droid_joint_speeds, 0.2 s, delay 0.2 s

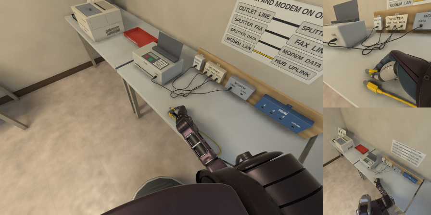R joints -4 17 -10 96 -21 -43 107, 501 -231 12, 64 34 -69, 47 -88 0, 0, tips 13 31 105, 13 49 107, 5 37 57, -8 34 51, -18 34 46. Torso joints 685. Base. Head -19 55. Camera 118 -25 655, 54 -18 -82, -32 -95 0

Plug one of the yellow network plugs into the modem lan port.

[-0.03, 0.03, 0.05, 0.21, 0.15, -0.20, -0.03, 1.00, 0.000, 0.000, 0.000, 0.000, 0.000, 0.000, 0.000, 0.000, 0.000, 0.000, 0.000, 0.000, 0.000, 0.000, 0.000, 0.000, 0.000, 0.000, 0.00, 0.00, 0.00]
